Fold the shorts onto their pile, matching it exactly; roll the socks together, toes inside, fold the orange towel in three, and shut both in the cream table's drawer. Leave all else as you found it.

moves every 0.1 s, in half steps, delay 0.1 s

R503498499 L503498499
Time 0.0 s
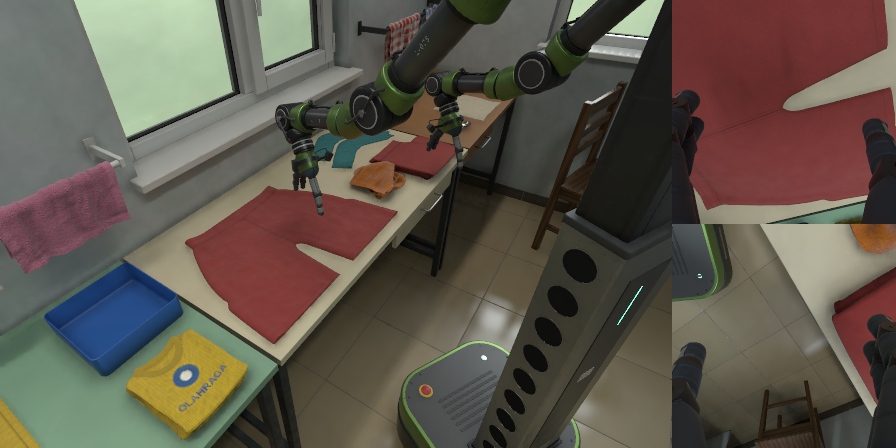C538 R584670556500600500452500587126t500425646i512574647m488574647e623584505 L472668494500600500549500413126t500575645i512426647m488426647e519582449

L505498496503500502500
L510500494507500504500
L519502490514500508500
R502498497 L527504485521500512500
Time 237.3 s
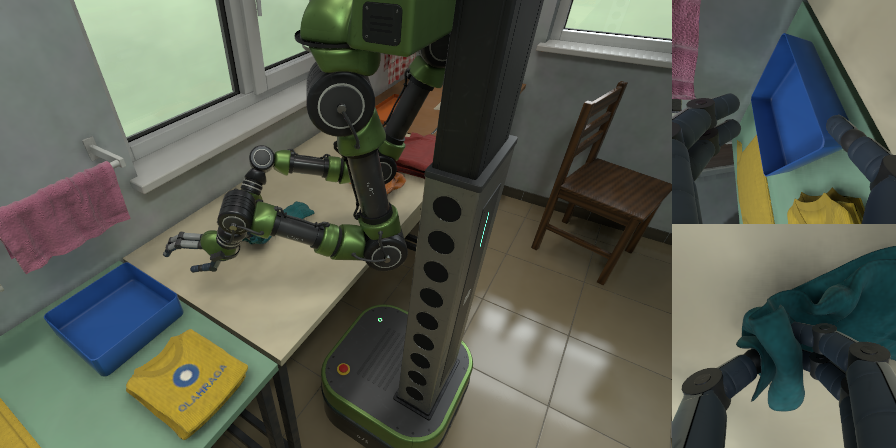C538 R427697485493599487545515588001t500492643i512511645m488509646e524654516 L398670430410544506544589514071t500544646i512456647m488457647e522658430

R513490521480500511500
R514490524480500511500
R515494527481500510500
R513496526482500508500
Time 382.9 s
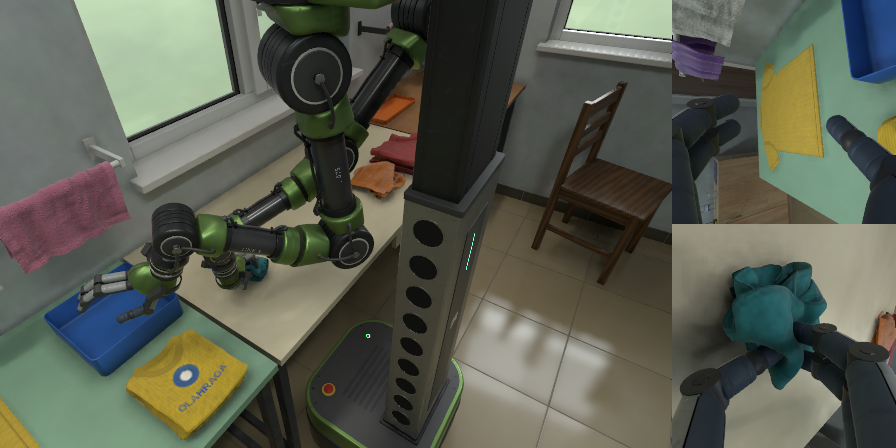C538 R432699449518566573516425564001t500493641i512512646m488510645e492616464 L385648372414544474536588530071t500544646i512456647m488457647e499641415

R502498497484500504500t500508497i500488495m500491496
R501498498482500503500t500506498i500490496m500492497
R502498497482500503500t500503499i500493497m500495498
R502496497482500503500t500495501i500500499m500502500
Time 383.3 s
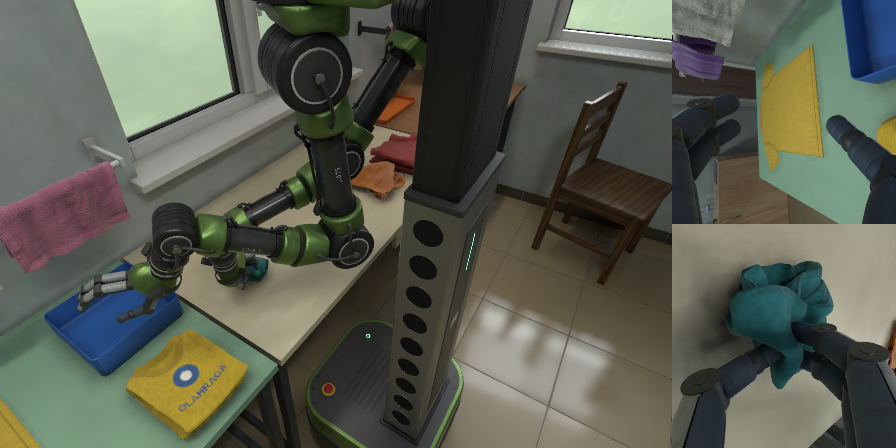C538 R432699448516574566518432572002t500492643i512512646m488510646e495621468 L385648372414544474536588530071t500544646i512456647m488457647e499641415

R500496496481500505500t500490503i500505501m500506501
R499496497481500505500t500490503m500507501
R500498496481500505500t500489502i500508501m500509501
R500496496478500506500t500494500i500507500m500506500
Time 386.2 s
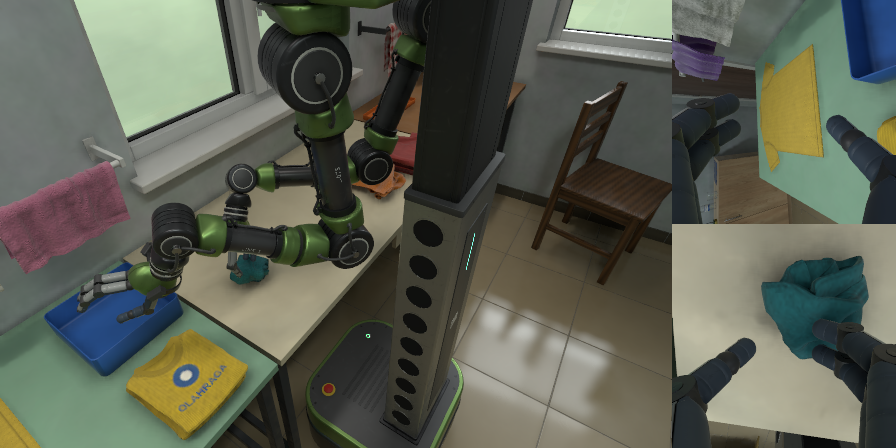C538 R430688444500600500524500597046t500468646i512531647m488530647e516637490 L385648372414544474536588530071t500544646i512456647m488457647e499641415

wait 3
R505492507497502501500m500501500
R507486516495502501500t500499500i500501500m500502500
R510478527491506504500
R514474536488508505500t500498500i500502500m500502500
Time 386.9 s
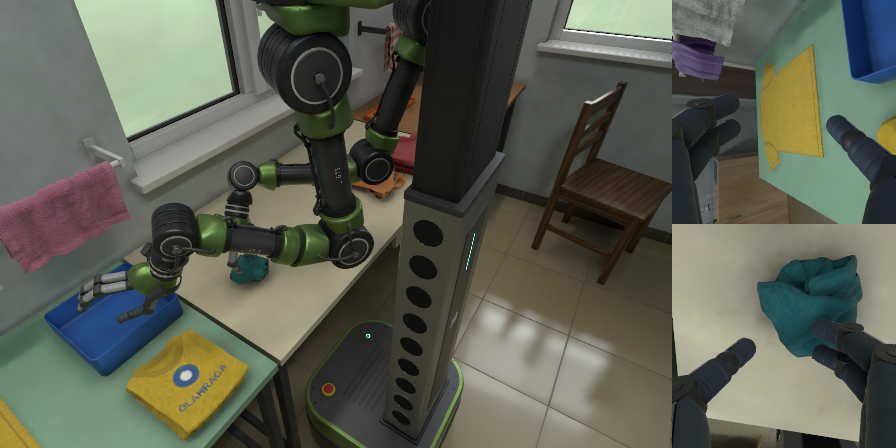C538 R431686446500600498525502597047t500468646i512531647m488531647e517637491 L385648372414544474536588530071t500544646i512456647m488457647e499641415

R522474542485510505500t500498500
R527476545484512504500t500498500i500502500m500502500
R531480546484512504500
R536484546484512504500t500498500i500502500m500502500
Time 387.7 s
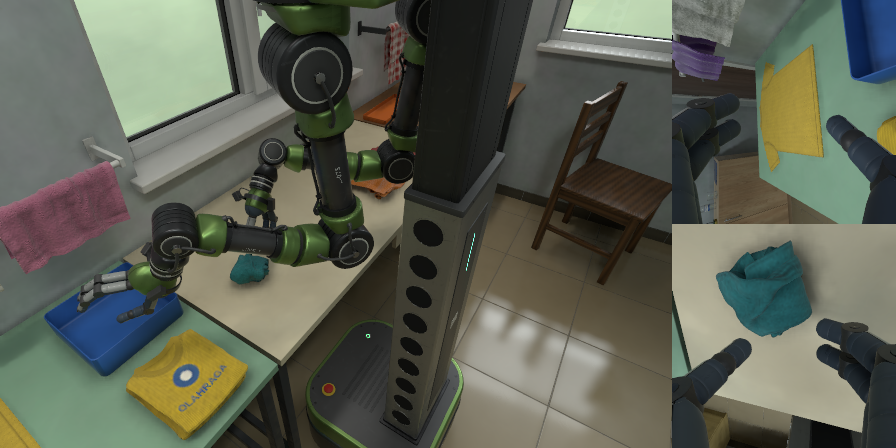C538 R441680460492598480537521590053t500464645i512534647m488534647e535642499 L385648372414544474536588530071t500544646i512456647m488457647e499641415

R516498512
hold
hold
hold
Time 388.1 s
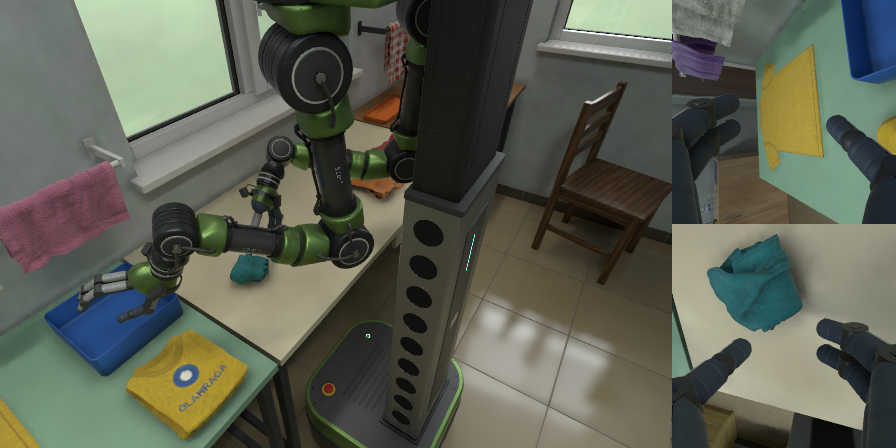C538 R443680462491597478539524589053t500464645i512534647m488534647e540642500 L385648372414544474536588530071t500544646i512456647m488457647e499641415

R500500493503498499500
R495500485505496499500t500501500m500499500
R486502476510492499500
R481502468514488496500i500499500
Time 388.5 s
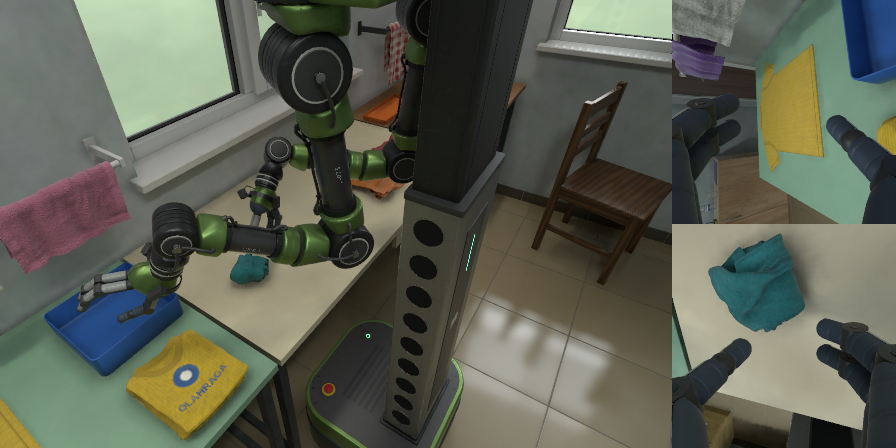C538 R442680460492598481537521590052t500465646i512534647m488534647e537642499 L385648372414544474536588530071t500544646i512456647m488457647e499641415

R477506464516486496500t500504499i500496499m500497499
R476508461518484497500t500501500i500499500m500499500
R478512462519484495500t500504500i500497500m500497500
R481514464521484496500t500500501i500500501m500500501
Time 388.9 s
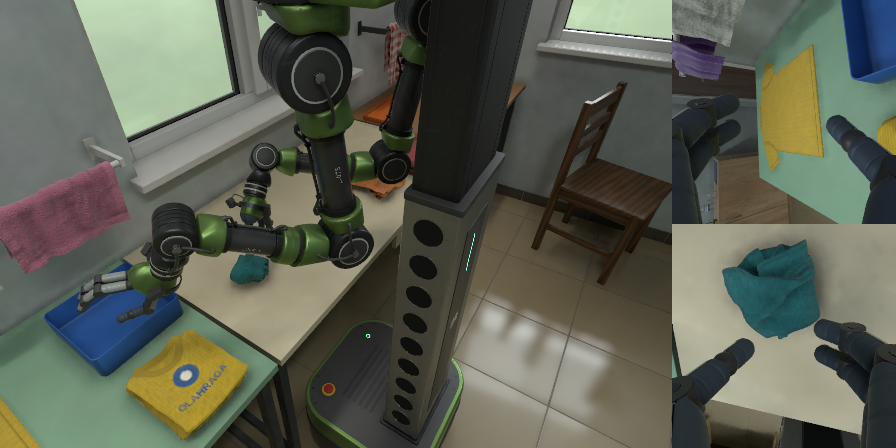C538 R437682454496600491528510595048t500467645i512532647m488532646e528640496 L385648372414544474536588530071t500544646i512456647m488457647e499641415

R484516468519484495500t500503500i500497500m500498500
R485518470519482495500t500501500i500499500m500499500
R487520474519482495500
R488522477518484497500t500501500i500499500
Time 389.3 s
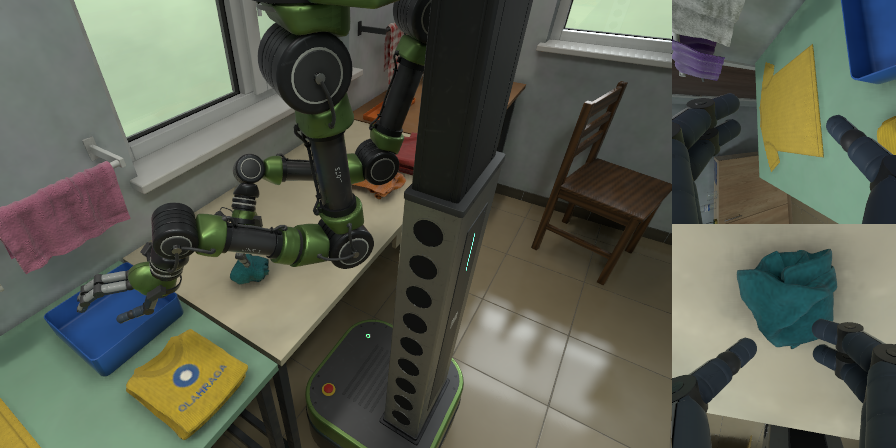C538 R434685448500600504518496598045t500469645i512531647m488531647e519638491 L385648372414544474536588530071t500544646i512456647m488457647e499641415

R493524480520486498500m500499500
R496524484521488496500
R499528486523492497500t500504499i500497499m500497499
R500534488523496497500t500501500i500498500m500498500
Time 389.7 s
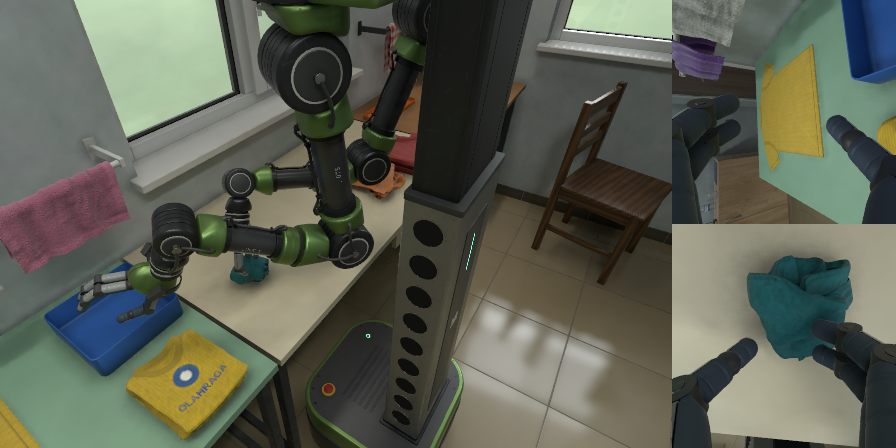C538 R433689446502599515511485598044t500470645i512530647m488530647e514636488 L385648372414544474536588530071t500544646i512456647m488457647e499641415

R502538489522500499500t500503500i500497500m500498500
R502538492519500499500t500500501i500499500
R502536497516500500500t500503500i500498500m500498500
R503532499513500501500t500501500i500499500m500500501
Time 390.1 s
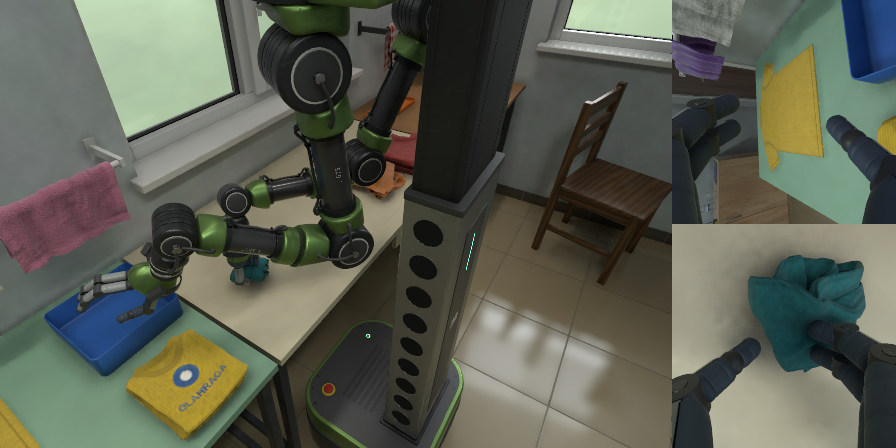C538 R433697444503596528510472595039t500472646i512527647m488528646e511634483 L385648372414544474536588530071t500544646i512456647m488457647e499641415

R501526498509500501500t500499500m500499500
R503520499507500500500t500499500
hold
hold
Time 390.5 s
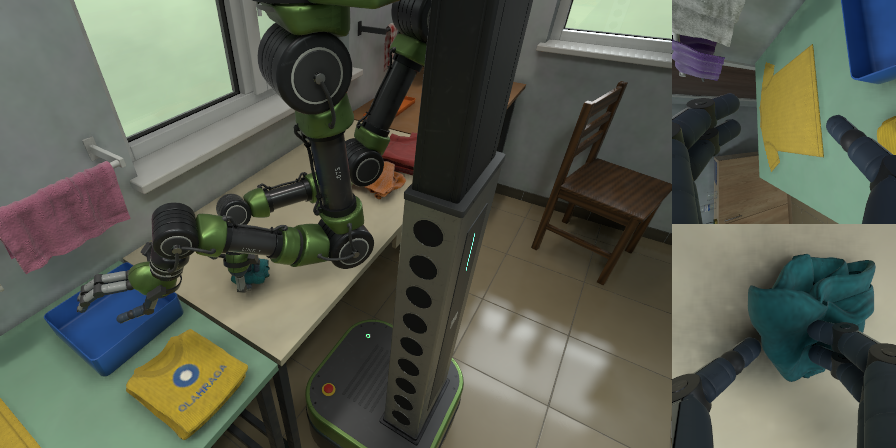C538 R432701444503594535510465593038t500472646i512527646m488527646e508632481 L385648372414544474536588530071t500544646i512456647m488457647e499641415

hold
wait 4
R503502502503500499500t500502500i500499500m500499500
R502502504505500499500t500507498i500495499m500495499
R502502504507500500500t500502500i500499500m500499500
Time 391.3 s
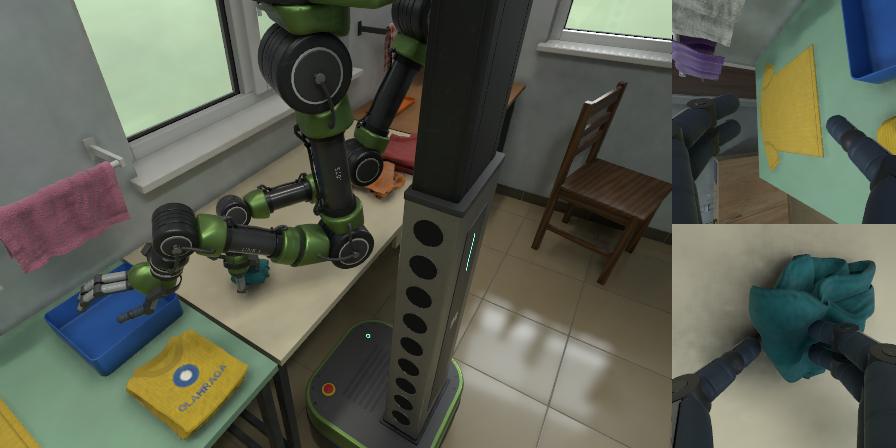C538 R432701444503593536510464593037t500473645i512527646m488527646e508632480 L385648372414544474536588530071t500544646i512456647m488457647e499641415

R503502506507500500500t500508498i500493499m500493499
R503502506507500500500t500516494i500486496m500486496
R503502506507500500500t500526489i500478493m500479493
R502502504508500498500t500522490i500480493m500481493
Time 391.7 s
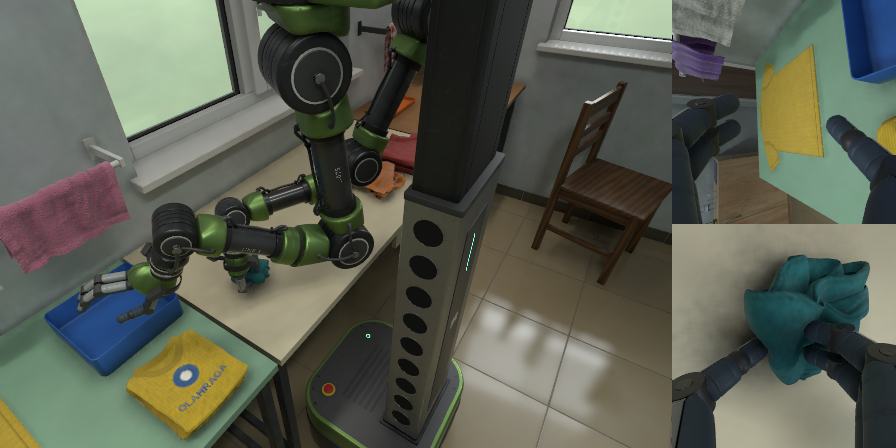C538 R432701445504592540509460591023t500482643i512522645m488521645e507632480 L385648372414544474536588530071t500544646i512456647m488457647e499641415

R502502504510500499500t500514494i500485496m500486496
R502500504510500499500t500511496
R502502504510500499500i500487497
R504502505510500499500t500513494i500486495m500487495
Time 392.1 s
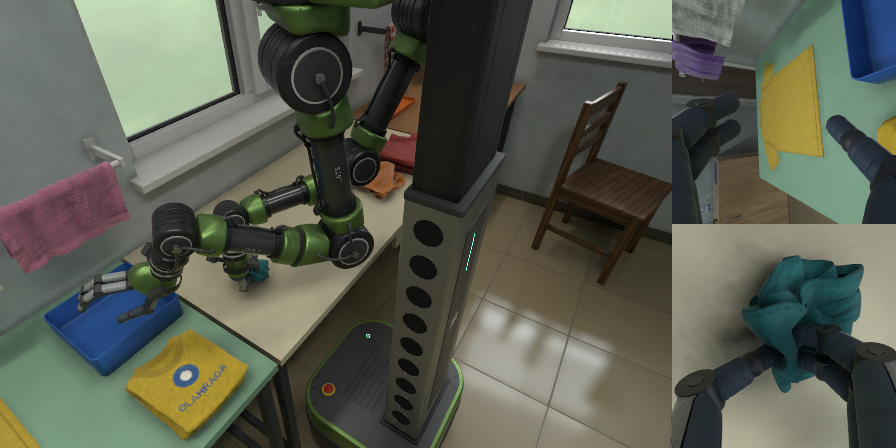C538 R432702446505589545509454589003t500492640i512512643m488512643e506630478 L385648372414544474536588530071t500544646i512456647m488457647e499641415

R504502505510500499500t500514494i500486495m500486495
R504502505510500499500t500515493i500485494
R504502505510500499500
R504502505507500500500t500516492i500484494m500485494
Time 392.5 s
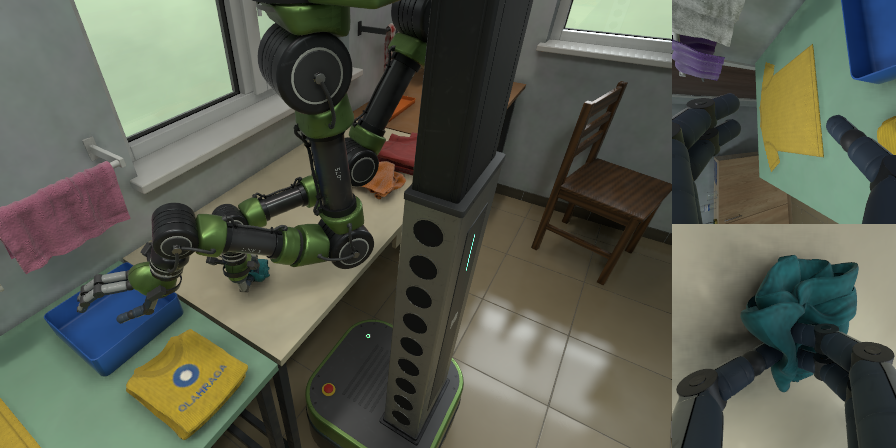C538 R433702446505586551509449585002t500492641i512512644m488512644e505629476 L385648372414544474536588530071t500544646i512456647m488457647e499641415

R504504505504500500500
R502502504503500499500
R503502502m500484493
hold
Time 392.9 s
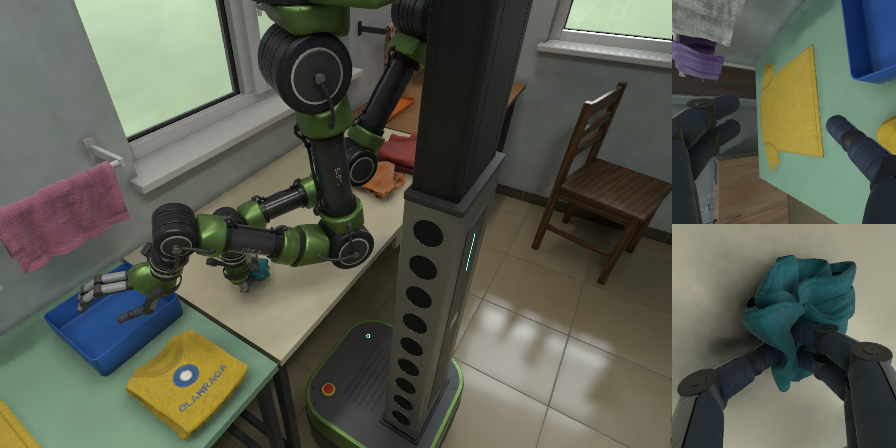C538 R433702447505584554509445583002t500492641i512512645m488512644e504629475 L385648372414544474536588530071t500544646i512456647m488457647e499641415

hold
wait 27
R502496504496502500500
R504490505492502502500
R505482507487504502500i500484493
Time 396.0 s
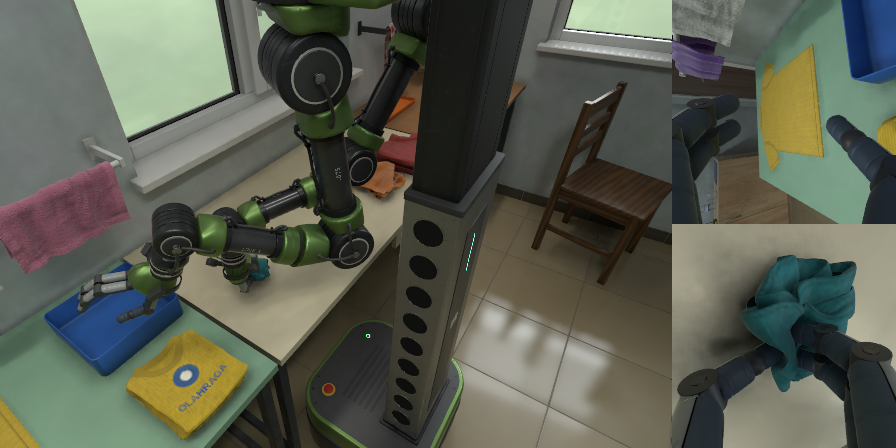C538 R433701447506584554509446584002t500492641i512512645m488511644e504629476 L385648372414544474536588530071t500544646i512456647m488457647e499641415

R506476510482506503500
R505468512477508503500t500517491
R505466515476510502500
R506466517473508503500i500484493
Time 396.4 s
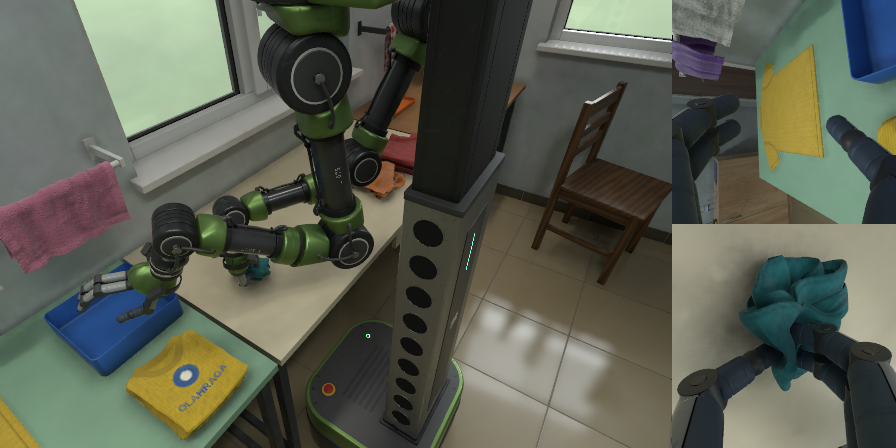C538 R433697448506590543513456589002t500492641i512511645m488511644e509633481 L385648372414544474536588530071t500544646i512456647m488457647e499641415

R507468520470504504500
R507470525469502505500
R507470527466500506500
R507474532466500506500
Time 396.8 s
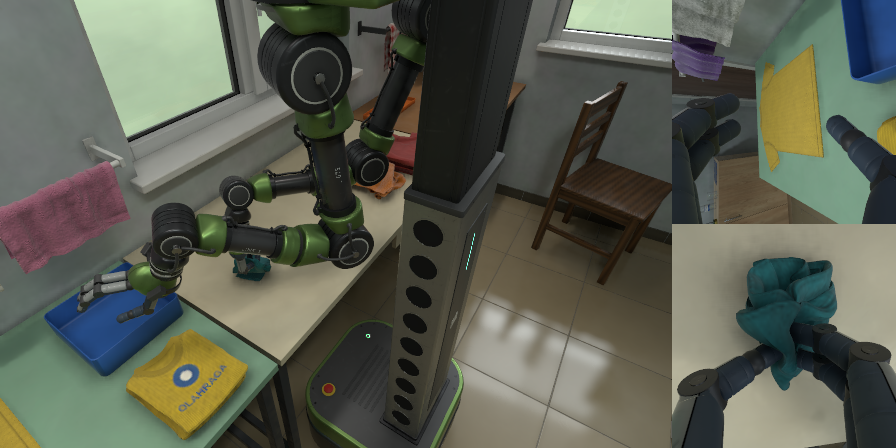C538 R434692451505596528516472595002t500492641i512511645m488511644e513635486 L385648372414544474536588530071t500544646i512456647m488457647e499641415

R507478532467500504500
R508482534469500505500
R508484534469500505500
R509486537469500505500
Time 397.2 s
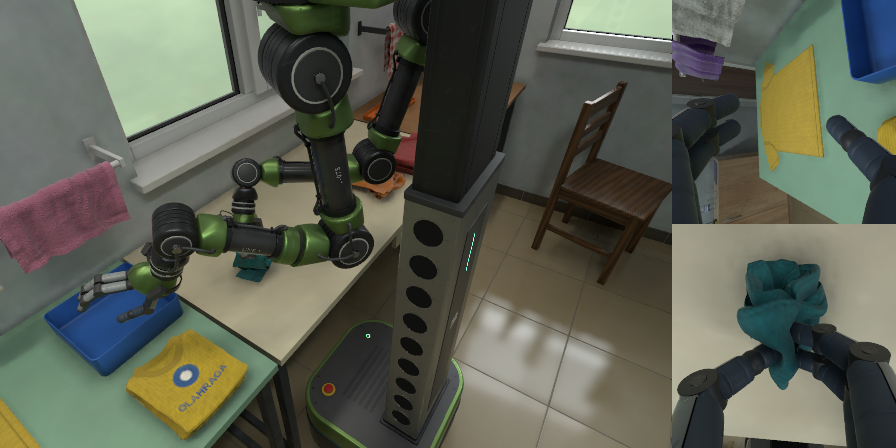C538 R435688456501600507517492598002t500492642i512511644m488510644e520638493 L385648372414544474536588530071t500544646i512456647m488457647e499641415

R509490537469500505500
R509494540472500505500
R508496539472500505500
R509500537472500505500
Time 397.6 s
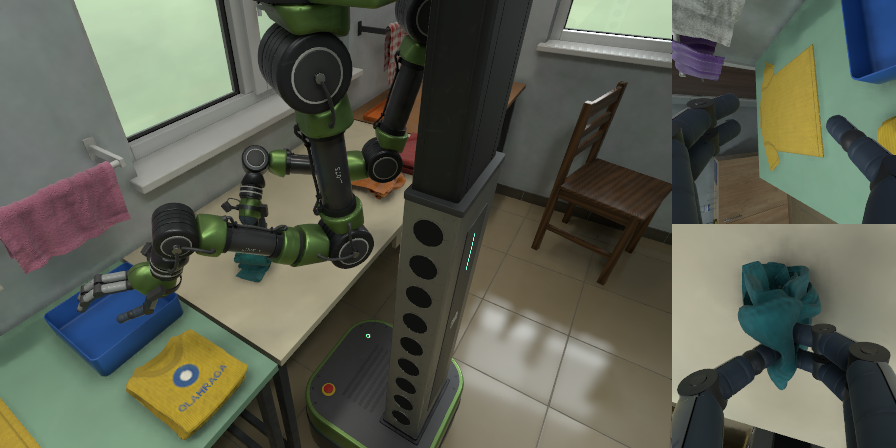C538 R436686462498599488517512598002t500491642i512510644m488510644e525640498 L385648372414544474536588530071t500544646i512456647m488457647e499641415

R509504537472500505500
R509508537474500506500
R509512537475500504500
R510514535475500504500
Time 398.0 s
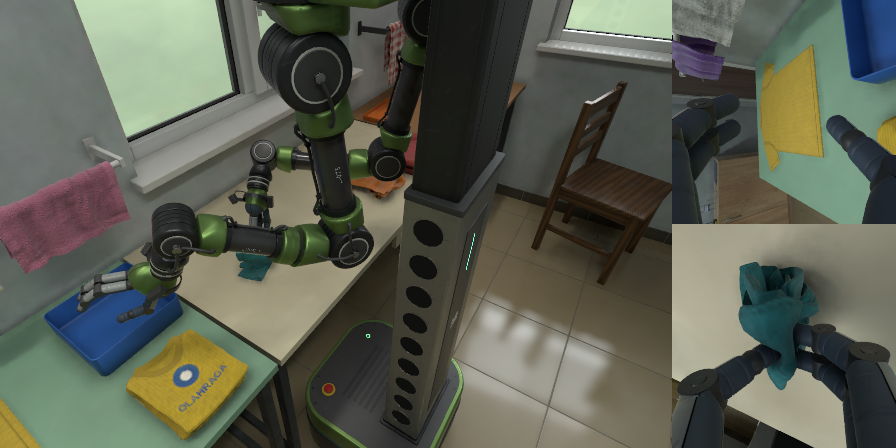C538 R437687469495596471516529594002t500491642i512510644m488510644e529641501 L385648372414544474536588530071t500544646i512456647m488457647e499641415

R508514534476500505500
R507518532477500503500t500519490
R506520529479500504500
R506522526482500503500
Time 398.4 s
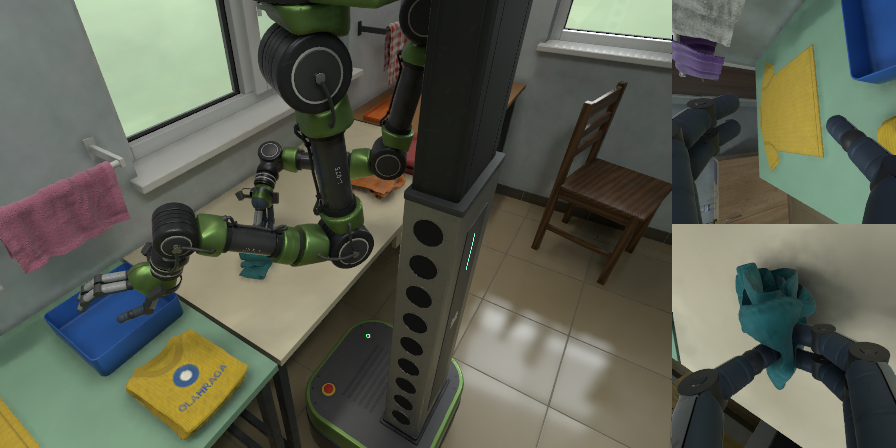C538 R438689475493590457515544588002t500491642i512510644m488510644e530641503 L385648372414544474536588530071t500544646i512456647m488457647e499641415

R506522522485500503500m500485494
R504518516487500502500i500485493
R505514512490500501500
R503508506
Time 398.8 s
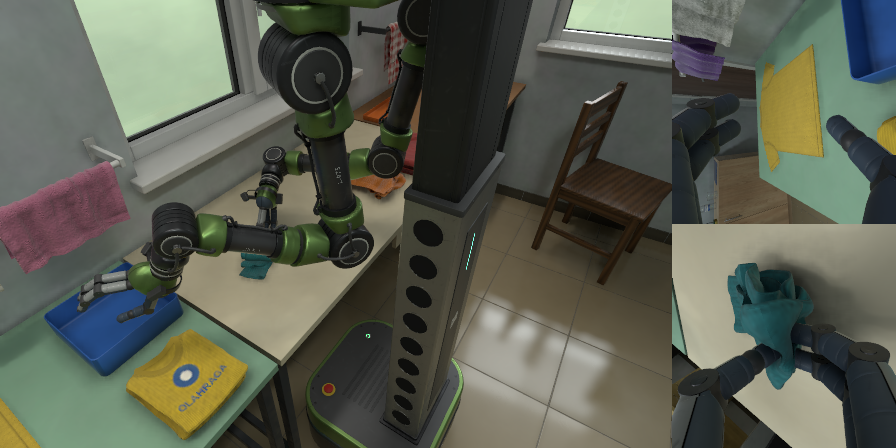C538 R439693479491584447514554583002t500491642i512510644m488509644e529641504 L385648372414544474536588530071t500544646i512456647m488457647e499641415

hold
hold
hold
hold
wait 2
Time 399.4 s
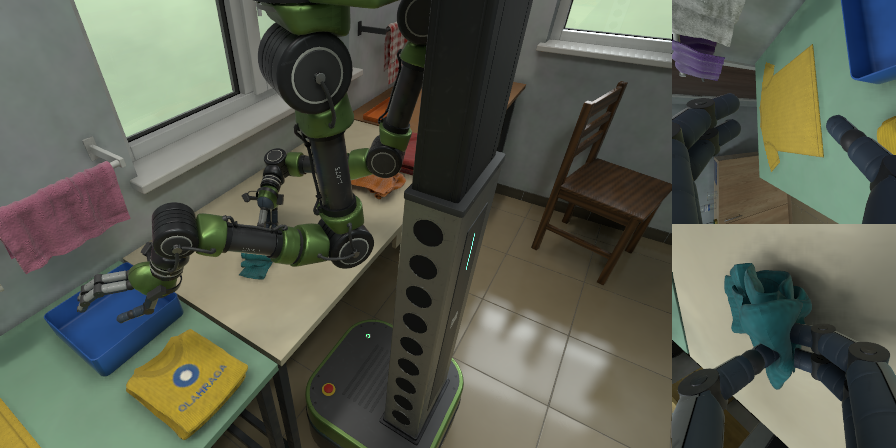C538 R439695479491583445514555582002t500491642i512510644m488509644e529641505 L385648372414544474536588530071t500544646i512456647m488457647e499641415

hold
R502500501499500502500
hold
hold
R503498499
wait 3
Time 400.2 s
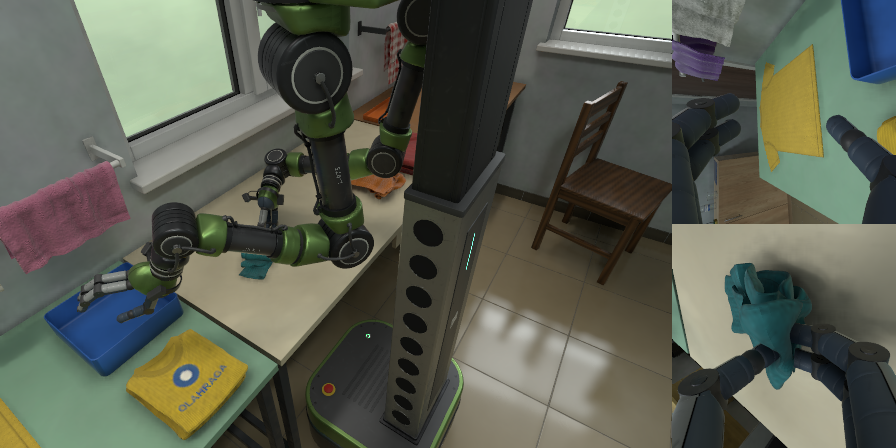C538 R439695479490583445514556582002t500491642i512510644m488509644e529641505 L385648372414544474536588530071t500544646i512456647m488457647e499641415

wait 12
R502504504
R503508506
R504514509
R505516512
R504518514
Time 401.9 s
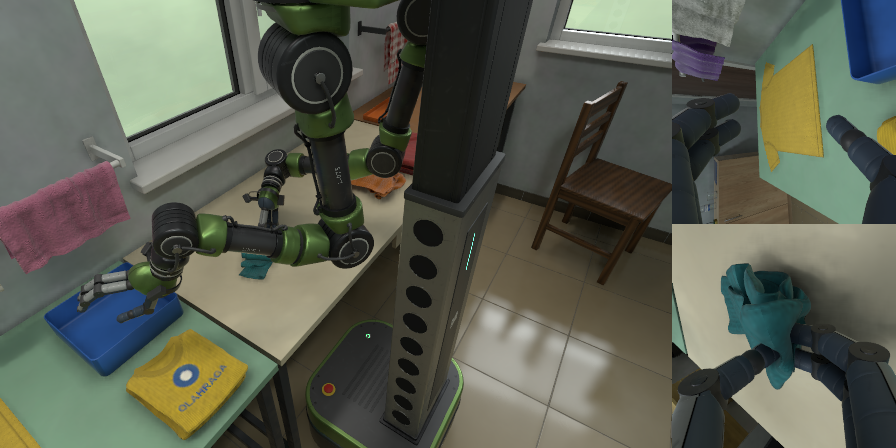C538 R439696481490583445514556582002t500491642i512510644m488509644e528641505 L385648372414544474536588530071t500544646i512456647m488457647e499641415

R505518515
R504512514503500499500
R505506512505500499500t500518490i500486494m500486494
R503500511510500499500t500516492i500487495m500488495
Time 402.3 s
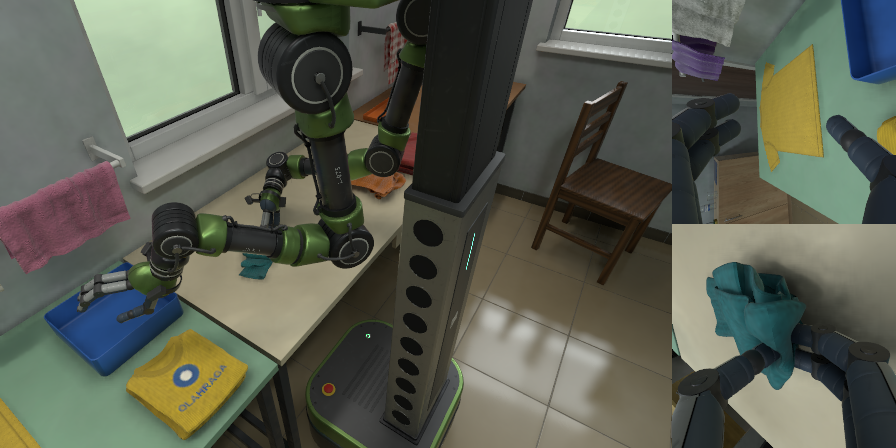C538 R439699483490583445514556582002t500491642i512510644m488509644e528640505 L385648372414544474536588530071t500544646i512456647m488457647e499641415

R504498509513500498500t500515493i500488496m500489496
R502498508513500498500t500510496i500492498m500492498
R503498506513500498500t500499500i500501500m500501500
R502498508513500498500t500492503i500506502m500507502
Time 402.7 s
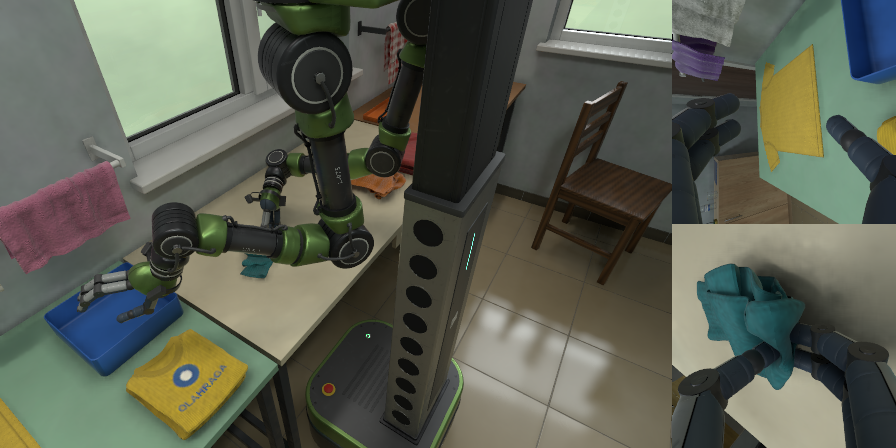C538 R440699485492587451515550585002t500491643i512510645m488510645e528641505 L385648372414544474536588530071t500544646i512456647m488457647e499641415

R503496506514500496500t500490503i500508502m500509502
R502496508515500497500t500488503i500510502m500510502
R502496508515500497500t500493501i500506501m500506501
R502496508514500499500t500495500i500505500m500505500
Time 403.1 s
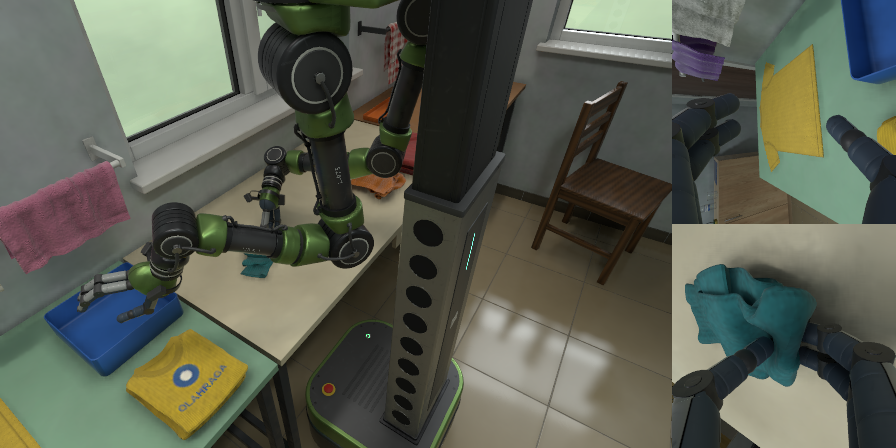C538 R440699487493591460516541590022t500480646i512519647m488519647e529641504 L385648372414544474536588530071t500544646i512456647m488457647e499641415

R504496509515500497500
R504496509517500498500t500497500i500504500m500504500
R504496509517500498500t500497500i500503500
R502496508515500497500t500496500i500505500m500505500
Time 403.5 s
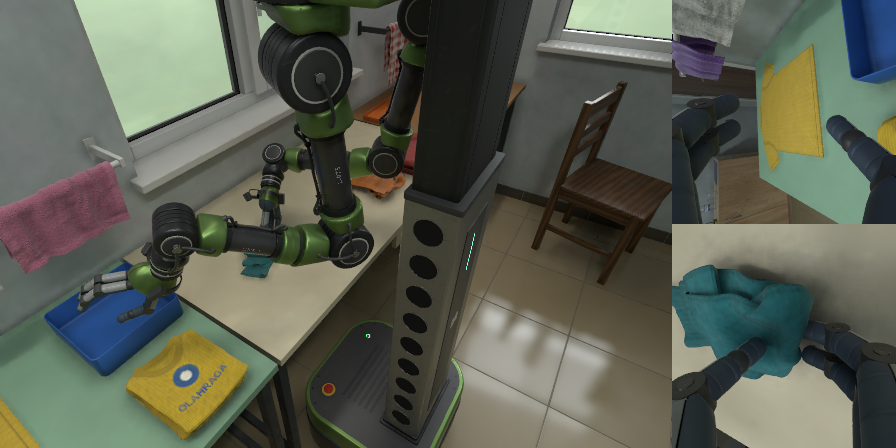C538 R440699488495595468516533593029t500476646i512522647m488522647e530641504 L385648372414544474536588530071t500544646i512456647m488457647e499641415

R503494506515500497500i500503500m500503500
R501494505515500497500t500496500i500504500m500504500
R502492504515500497500m500503500
R502488501513500498500t500497500i500503500m500503500
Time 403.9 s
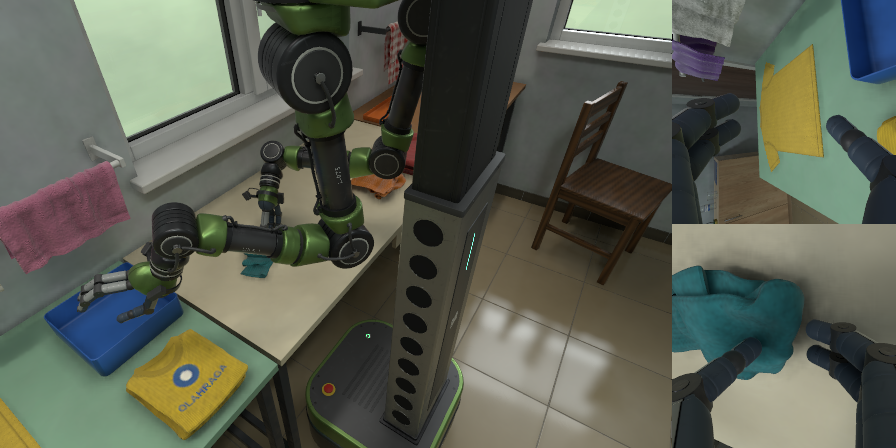C538 R440698490496598479517522596038t500472646i512527647m488527647e530641503 L385648372414544474536588530071t500544646i512456647m488457647e499641415

R503482499513500498500t500497500i500503500m500503500
R502476501513500498500
R502472501513500498500t500498500i500503500m500503500
R503470499510500499500m500502500
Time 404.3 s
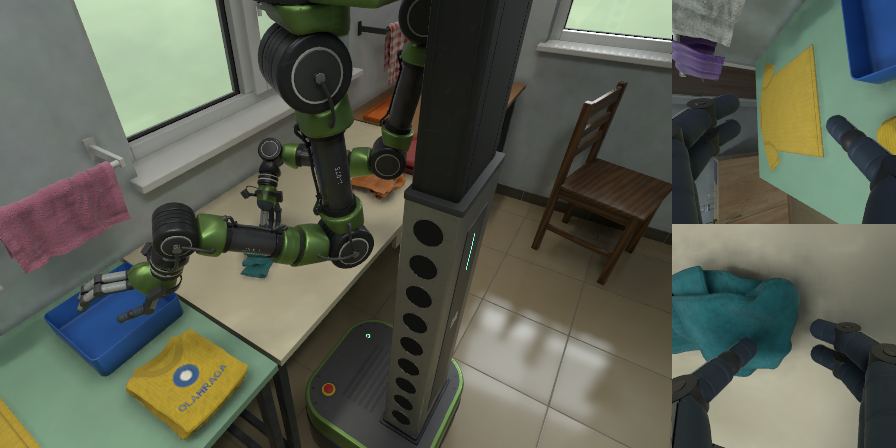C538 R440695490498599487517514598044t500469646i512530647m488530647e530641503 L385648372414544474536588530071t500544646i512456647m488457647e499641415

R503472499510500499500t500498500
R503476499
R502480501505500499500
hold
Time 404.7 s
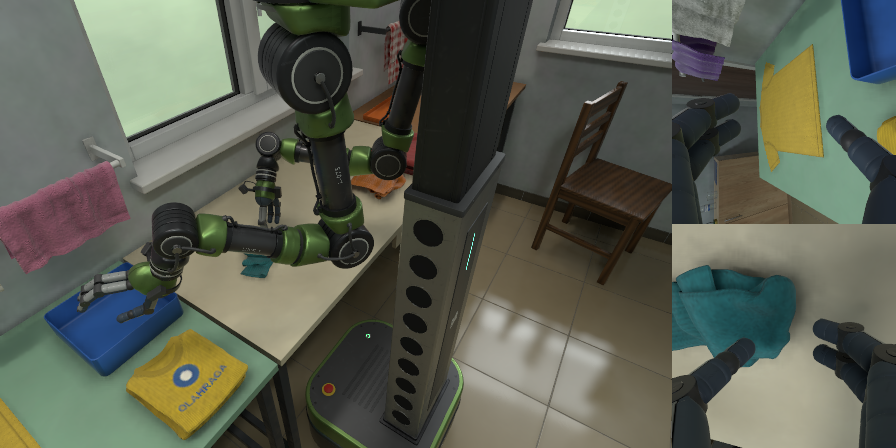C538 R440691490498600492517508598047t500467646i512532647m488531647e530641502 L385648372414544474536588530071t500544646i512456647m488457647e499641415

hold
hold
R501496491502500501500m500501500
R499492481504500500500t500499500i500501500m500502500
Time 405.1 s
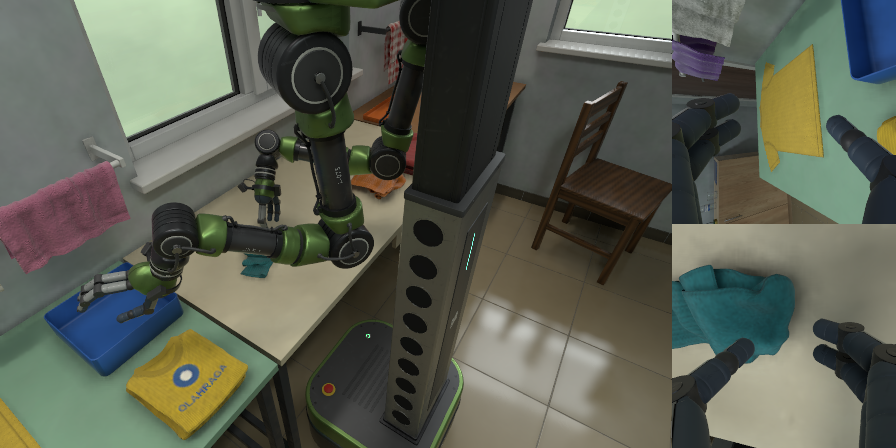C538 R440689491499600493517507598048t500467646i512532647m488531647e530641502 L385648372414544474536588530071t500544646i512456647m488457647e499641415

R497488466507500500500
R494486458507502500500t500498500i500502500m500502500
R492486449508502498500
R491486444510502499500t500498500i500503500m500502500
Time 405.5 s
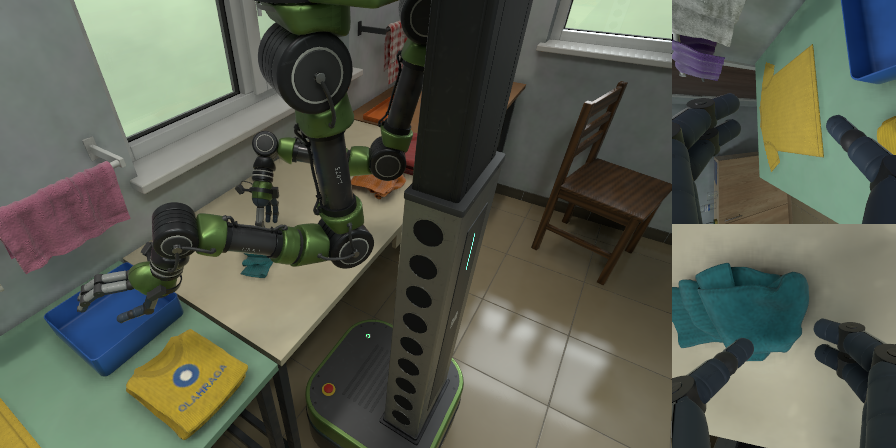C538 R440688486499600497517503598050t500466646i512532647m488533647e529641501 L385648372414544474536588530071t500544646i512456647m488457647e499641415

R490490441510502499500
R488492440510502499500t500498500m500502500
R485496441513500498500
R484500443513500498500i500501500
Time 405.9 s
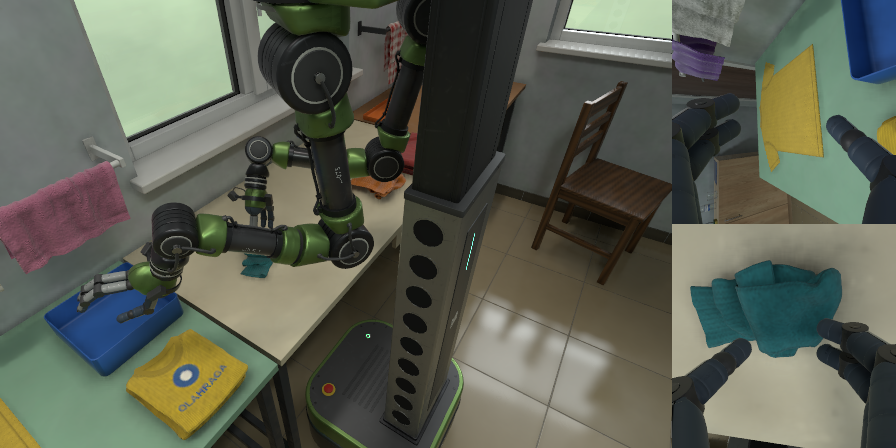C538 R437686475501600503519497598054t500464646i512535647m488535647e526640499 L385648372414544474536588530071t500544646i512456647m488457647e499641415

R484506443513500498500m500501500
R483510444510500499500t500499500i500502500m500501500
R484512447510500499500
R486514453510500499500m500501500
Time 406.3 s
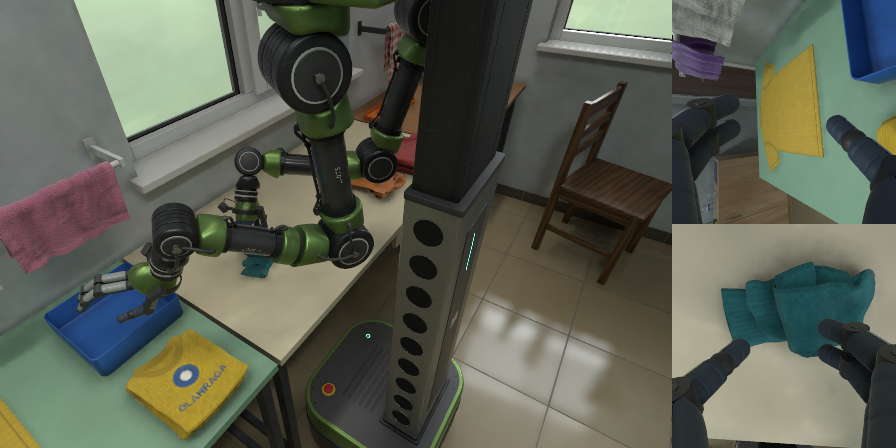C538 R434687465502599511518488598055t500463646i512536647m488536647e520639495 L385648372414544474536588530071t500544646i512456647m488457647e499641415

R487512463507500500500
R491510472504500500500
hold
R501502494502500501500
